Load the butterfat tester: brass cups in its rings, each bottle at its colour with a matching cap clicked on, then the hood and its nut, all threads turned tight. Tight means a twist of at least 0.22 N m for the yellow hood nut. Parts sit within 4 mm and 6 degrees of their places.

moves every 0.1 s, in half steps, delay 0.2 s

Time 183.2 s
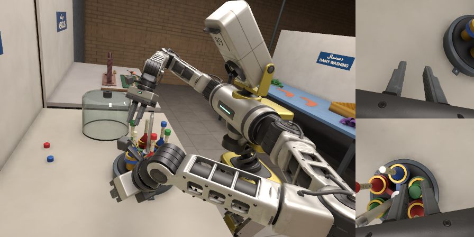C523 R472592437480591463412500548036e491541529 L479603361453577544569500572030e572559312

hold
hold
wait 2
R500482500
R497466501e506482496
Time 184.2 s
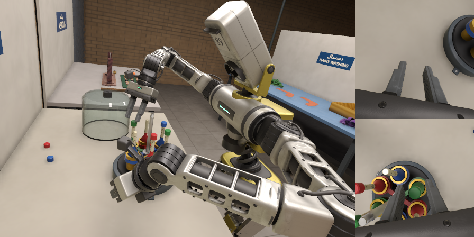C523 R469586437478590463413500550036e492539529 L479603361453577544569500572030e572559312

R409550486493520505500
R405558489493520505500e479522474
R406562492492518507500
R406564492494518508500
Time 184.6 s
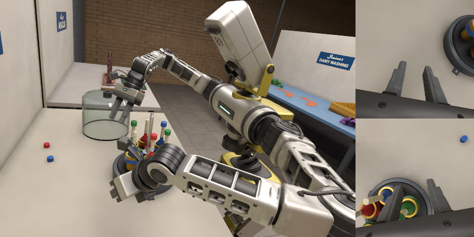C523 R452593434470587461421500561042e487543524 L479603361453577544569500572030e572559312

R407566494495518506500
R408566497495516506500
R406566500495516506500
R407566503495516506500
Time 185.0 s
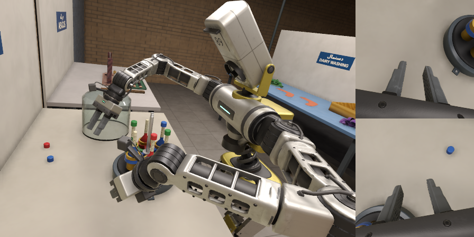C523 R432607432462584462430500571042e482551517 L479603361453577544569500572030e572559312

R406564505495516506500
R406562505494516508500
R410560507496516509500e489542445
R416556508496514509500
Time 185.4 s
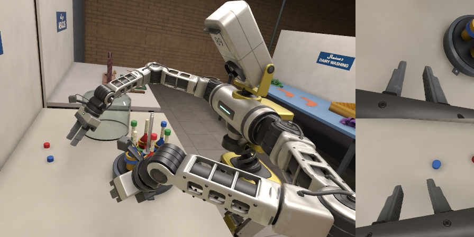C523 R411621433454581464439500579042e479561507 L479603361453577544569500572030e572559312

R433542505496512507500
R456528503497508505500
R478512500
hold
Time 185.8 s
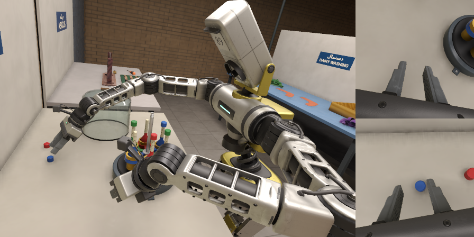C523 R395632434447578466447500585042e478570496 L479603361453577544569500572030e572559312

hold
hold
R501512498
R501524498
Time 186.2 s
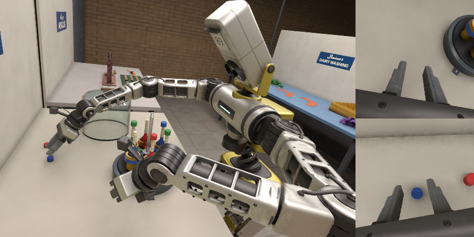C523 R393633434446577466447500585042e478570496 L479603361453577544569500572030e572559312

R501536498
R500536500
R501528498
R498514499500500500460
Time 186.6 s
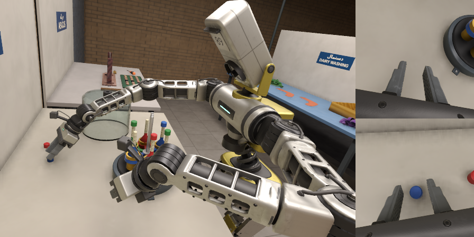C523 R394640434446577466447500585042e478574493 L479603361453577544569500572030e572559312

R500508500500500500460
R500504500500500500467
hold
hold
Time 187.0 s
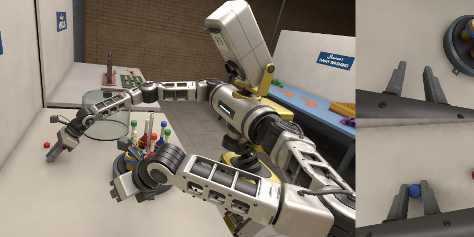C523 R393641433446577466447500585022e478576493 L479603361453577544569500572030e572559312

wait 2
R500488500
R503472499500502500500
R516456499500510500500
R535450497500518500500
R553442493500524500500
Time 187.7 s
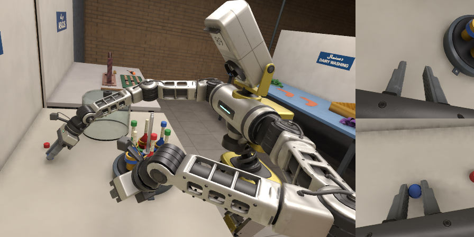C523 R395636433445577468450500587022e478571495 L479603361453577544569500572030e572559312

R568438489500530500500
R575436488498534499500
R577438489499534497500
R579438490501534498500e505448494
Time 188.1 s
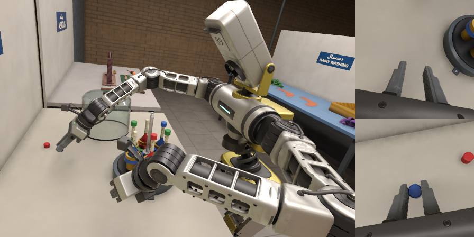C523 R409623431438576480469500595022e478558501 L479603361453577544569500572030e572559312

R579438490501534498500
R580438488501532498500
R580436488501532498500
R579436490501532498500
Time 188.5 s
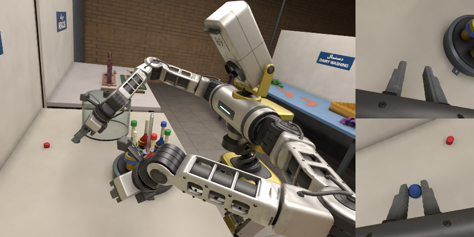C523 R426609429436576496493500600022e479548499 L479603361453577544569500572030e572559312

R580438491501532498500
R583438490501532498500
R583438490501532498500e515456456
R588444490501532498500e518456455
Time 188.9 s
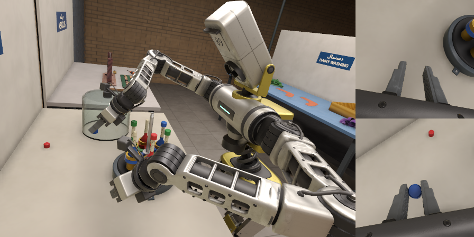C523 R443595428436576511517500599022e481539493 L479603361453577544569500572030e572559312

R589452491499532497500e519462453
R591470491499528497500e528452452
R589486492501524498500e538440450
R568498493501520498500e537448456
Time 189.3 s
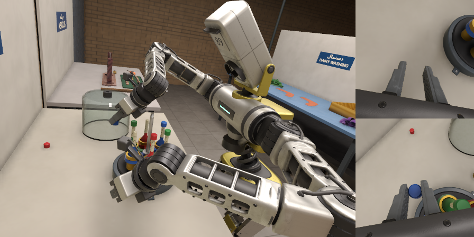C523 R462585426440576524538501592022e486529483 L479603361453577544569500572030e572559312

R545506495501512498500e528466469
R521508499501506498500e514484485
R507502499
hold
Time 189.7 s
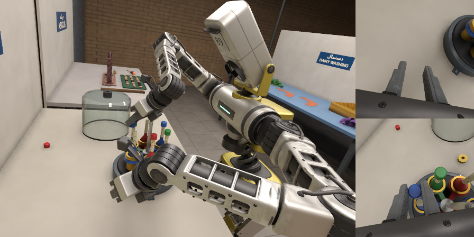C523 R472585425443576531548500588022e492521476 L479603361453577544569500572030e572559312

hold
R506502496
R512504493
R513504491
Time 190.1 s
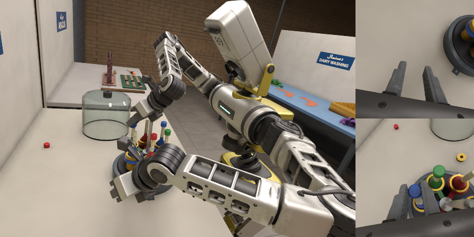C523 R473586425444577531548500588022e492521475 L479603361453577544569500572030e572559312

R513506491
R507510495
R503512499
R500512500
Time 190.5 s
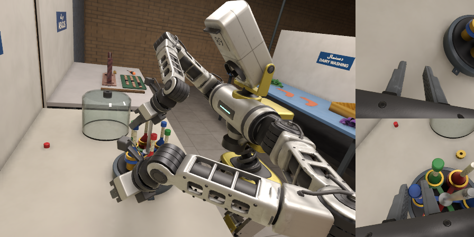C523 R476587423444576531548500588022e492522473 L479603361453577544569500572030e572559312

R500512500
R500514500
R500514500
R500512500
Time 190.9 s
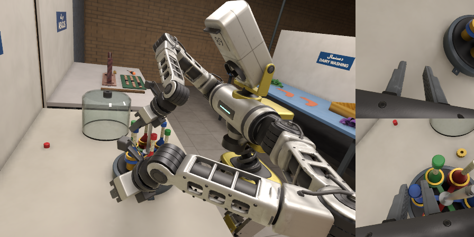C523 R476590423444576531548500588022e492523472 L479603361453577544569500572030e572559312

R500510500
hold
hold
R500510500
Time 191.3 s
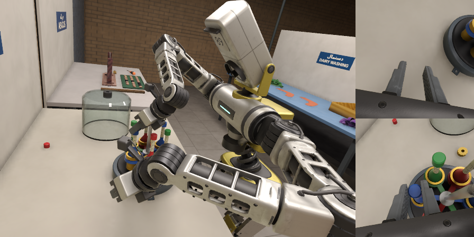C523 R476591423443576531548500588022e492524472 L479603361453577544569500572030e572559312

R500516500
R500520500
R500524500
R500528500
R500530500
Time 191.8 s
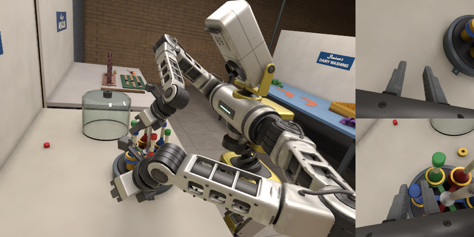C523 R476591423442575531548500588022e492524471 L479603361453577544569500572030e572559312

hold
R500532500
hold
hold
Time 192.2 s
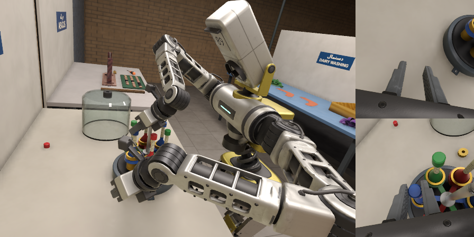C523 R476591423441575532548501588022e492524471 L479603362453577544569500572030e572559312

R500522500
R500510500
R500490500
R500472500
R500462500498500499500
R500468500
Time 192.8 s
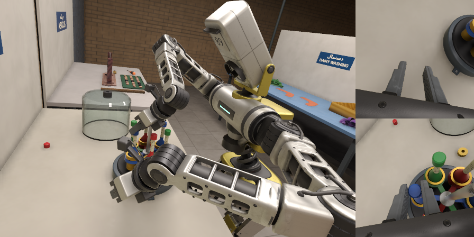C523 R476590423443576531548500588022e492523473 L479603361453577544569500572030e572559312

R500482500
R500492500
hold
R500500500
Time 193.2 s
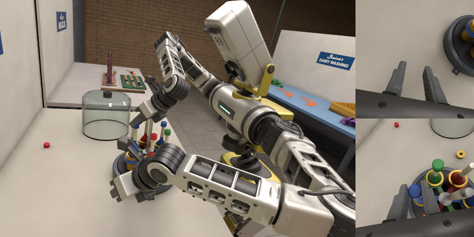C523 R476585423444577531548500588022e493521474 L479603361453577544569500572030e572559312

R500502500
R500512500
R500524500
R500528500
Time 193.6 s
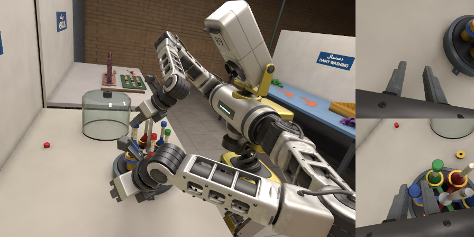C523 R475585423444577531548500588022e493521474 L479603361453577544569500572030e572559312

R500526500
R500522500
R500516500500500500514
hold
